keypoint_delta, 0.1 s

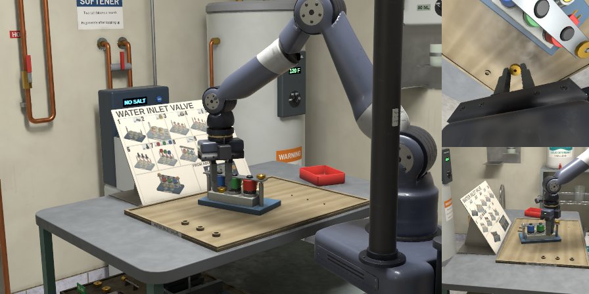R -7 406 1571, 0 100 0, 97 0 26, 24. Base. Camera 501, 0 19 98, 100 2 0

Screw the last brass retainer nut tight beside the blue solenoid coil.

R497492514511499491488499510 B500500500
